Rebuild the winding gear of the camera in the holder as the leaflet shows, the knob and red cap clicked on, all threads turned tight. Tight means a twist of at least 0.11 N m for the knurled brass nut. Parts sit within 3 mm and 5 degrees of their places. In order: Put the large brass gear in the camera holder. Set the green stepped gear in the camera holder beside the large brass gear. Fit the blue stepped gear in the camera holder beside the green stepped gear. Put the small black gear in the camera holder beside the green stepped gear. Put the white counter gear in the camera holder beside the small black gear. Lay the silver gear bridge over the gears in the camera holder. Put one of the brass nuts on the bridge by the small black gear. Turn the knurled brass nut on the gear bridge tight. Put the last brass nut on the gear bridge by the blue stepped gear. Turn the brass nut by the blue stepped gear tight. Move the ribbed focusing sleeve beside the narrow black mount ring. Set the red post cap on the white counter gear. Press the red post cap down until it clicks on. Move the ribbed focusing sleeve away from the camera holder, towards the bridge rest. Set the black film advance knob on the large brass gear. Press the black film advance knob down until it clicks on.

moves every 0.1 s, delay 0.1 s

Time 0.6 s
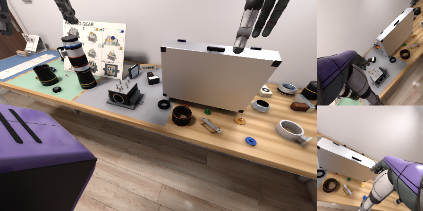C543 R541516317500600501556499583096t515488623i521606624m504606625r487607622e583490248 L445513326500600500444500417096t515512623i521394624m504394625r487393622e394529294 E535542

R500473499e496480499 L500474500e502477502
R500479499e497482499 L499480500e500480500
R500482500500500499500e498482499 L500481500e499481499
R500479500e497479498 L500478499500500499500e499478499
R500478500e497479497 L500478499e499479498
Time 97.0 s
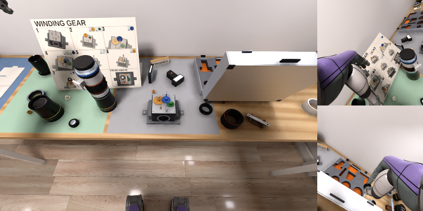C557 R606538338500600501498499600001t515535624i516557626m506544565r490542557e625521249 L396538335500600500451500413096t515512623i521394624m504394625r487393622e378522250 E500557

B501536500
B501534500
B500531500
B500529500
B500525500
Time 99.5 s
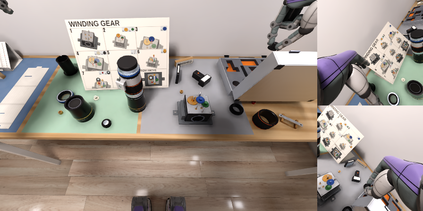C557 R571553328501600500456500590001t515535624i516557626m506544565r490542557e627525251 L396538335500600500451500413096t515512623i521394624m504394625r487393622e380522250 E500557

R466550491499483501500e499507506
R467551491500483500500
R467550491501483500500
R468550491500484501500
R470547491500485501500
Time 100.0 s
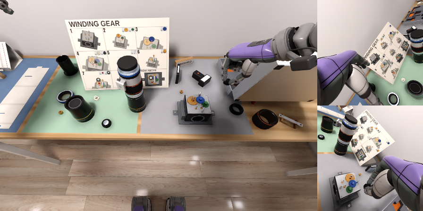C557 R551583323500600500428500569001t515535624i516557626m506544565r490542557e624531258 L396538335500600500451500413096t515512623i521394624m504394625r487393622e380522250 E500557

R477540494500489500500
R486530496500493500500
R494517498
R499506499
hold
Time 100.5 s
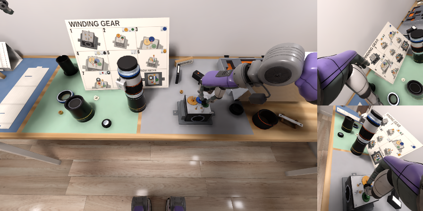C557 R544597320500600500420500560001t515535624i516557626m506544565r490542557e622536263 L396538335500600500451500413096t515512623i521394624m504394625r487393622e380522250 E500557

hold
R500507500
R501515500
R501516500e499502502
R500513500
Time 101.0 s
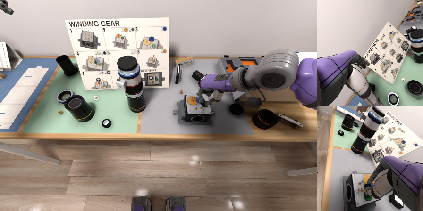C557 R544601320500600500420500560001t515535624i516557626m506544565r490542557e622537263 L396538335500600500451500413096t515512623i521394624m504394625r487393622e380522250 E500557

R500509500
R500509500
R500509500
R500508500
hold
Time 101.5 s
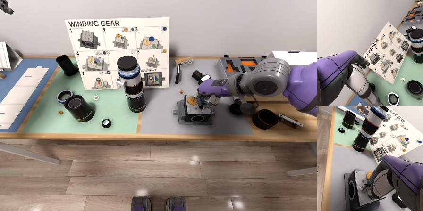C557 R544606320500600500420500561001t515535624i516557625m506544565r490542557e621539264 L396538335500600500451500413096t515512623i521394624m504394625r487393622e380522250 E500557

R500501500
hold
hold
Lm500501500
Li498500500m500515500r500508501
Li496500500m500547485r500538496
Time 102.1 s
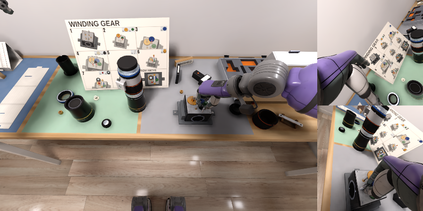C557 R544607320500600500420500560001t515535624i516557625m506544565r490542557e621539263 L396538335500600500451500413096t515512623i521394624m504398625r487395622e380522250 E500557

Li495500500m501555465r502563471
Lm502540454r502552450
Li498500500m502517465r503526455
Lr501504474
hold
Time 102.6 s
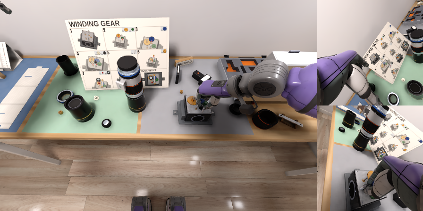C557 R544607320500600500420500560001t515535624i516557625m506544565r490542557e621539264 L396538335500600500451500413072t515512623i516395624m506456576r490460571e380522250 E500557

Lr500499495
Rt501504499i501497499 L503509501500503500500t500495501i500505501r500500498
Rt500501500i500499500 L507525502500509500500t500489501i500511501
Rt500499500i500501500 L511541503500516500500t500488501i500512501
Rt500498500i500501500 L515552503500520500500t500487500i500512500
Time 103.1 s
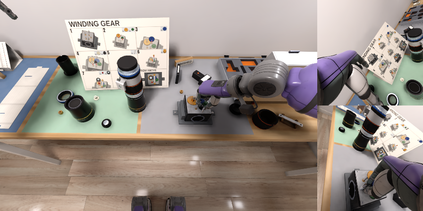C557 R544607320500600500420500560002t515534624i516558626m506544565r490542557e621539264 L398545336500600500443500418059t515504624i515403625m506457575r490460566e380524250 E500557

R500494500t500498500i500502500 L517557504500521500500t500488500i500513500
R500484500t500497500i499503500 L517558504500522500500t500487500i500513500
R502474503t500495500i499506500m500499503r500499503 L517560504500523500500t500487500i500513500
R505468507t500497500m500499505r500499505 L517559504500522500500t500489500i500512500e508515520
R510464514t500498500m500500504r500499506 L517560504500522500500t500491500i500512500e510516522
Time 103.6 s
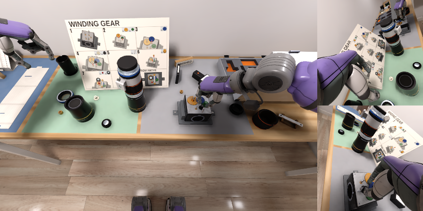C557 R545596322500600500420500561010t515529624i515564626m506543568r490541560e622536263 L409580338500600500413500451027t515483624i515425625m506457575r490460566e382532257 E500557

R516463522m500500502r500500505 L517559504501523500500t500491500i500509500e514521527
R520463527m500500502r500500504 L517558504500523500500t500491500i500504500e518523528
R520463527m500500502 L517556505500521500500t500497499i500505499e521523529
R517469523m500500502 L515551504500519500500t502480494i503523493m500500498r500500498
R513475518m500500502 L512540503501516500500t500499500i500501500m500499500r500499500
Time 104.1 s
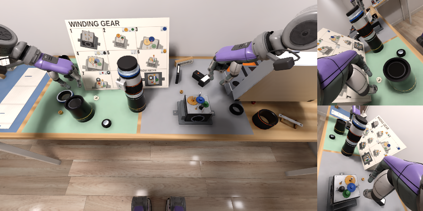C557 R554577334500600500420500560011t515528624i515566626m506543571r490540566e621530264 L417610341501600499401500490006t516470623i516441624m506457574r490460566e392544272 E500557

R508484511m500500502 L508526501501510500500t501485496i502511496m500500498r500500499
R503493505m500500502 L503511500500504501500t499508502i498488503m500500501r500500501
Rm500501502 L500502500500501501500t499506502
Lt499509503
hold
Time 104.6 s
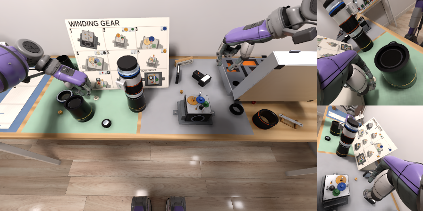C557 R556572338500600500420500560011t515528624i515566626m506543574r490540566e621529266 L420617341500600500400500499008t515470624i516437625m506457574r490460566e396548275 E500557

hold
hold
R501501500
hold
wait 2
L507506503
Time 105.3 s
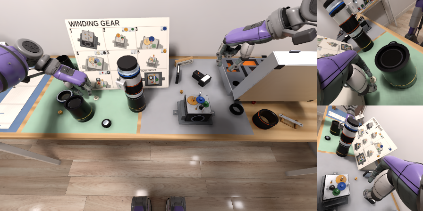C557 R556573338500600500420500560011t515528624i515566626m506544574r490540566e621529266 L419617341500600500400500499011t515472625i515435625m506457575r490460566e396548275 E500557

L513512506
L515515508
L513515507
L509515504
L503512501
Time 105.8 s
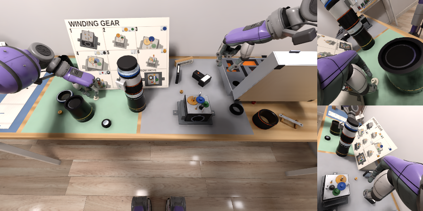C557 R556573338500600500420500560011t515528624i515566626m506544574r490540566e621529266 L426625344500600500400500499011t515472625i515435625m506457575r490460566e401552280 E500557

L501507500
hold
hold
hold
Lt500493500i500504501
hold
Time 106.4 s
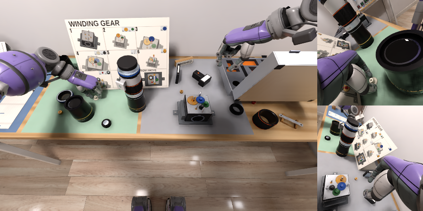C557 R556573338500600500420500560011t515528624i515566626m506544574r490540566e621529266 L426626344500600500400500499009t515470625i515435626m506457574r490460566e402553280 E500557

Lt500494500i500505500
Lt500494500i501507500
Lt500495500i501507500
Lt500497499i500504499
Lt501493497i501507497m500500498r500500498
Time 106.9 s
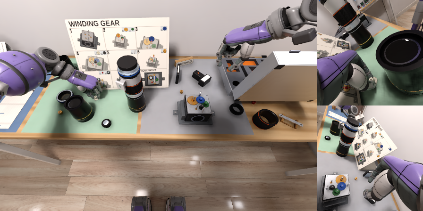C557 R556573338500600500420500560011t515528624i515566626m506544574r490540566e621529266 L426626344500600500400500499001t515464625i515441627m506457574r490460566e402553280 E500557

Lt501492496i502508496m500500497r500500497
Lt501490497i502510497m500500497r500500497
Lm500500497r500500497
Lm500500497r500500497
hold
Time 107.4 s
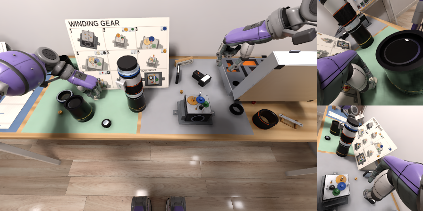C557 R556573338500600500420500560011t515528624i515566626m506544574r490540566e621529266 L426626344500600500400500499000t515464624i516441626m507457571r490460562e402553280 E500557

Lm500500497r500500497
L500492501
L501477502500499500500i501509497m500500497r500499498
L507462505500497500500e489480497
L516452510500493499500e490476499
